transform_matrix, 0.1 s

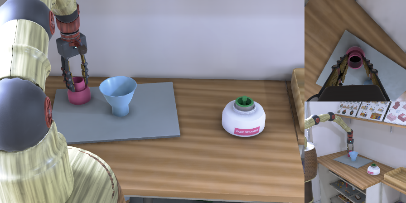R 795 200 85, 1 1 -100, 75 -66 0, 48. Base. Camera -569 -384 1013, 80 18 -58, 19 -98 -5
matrix: 0.657 0.754 0.006 0.795 0.753 -0.657 0.006 0.200 0.008 0.000 -1.000 0.085; gripper: 0.048
base: 0.000 0.000 0.000

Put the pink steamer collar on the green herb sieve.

matrix: 0.644 0.765 0.004 0.793 0.765 -0.644 0.005 0.200 0.006 0.000 -1.000 0.094; gripper: 0.039
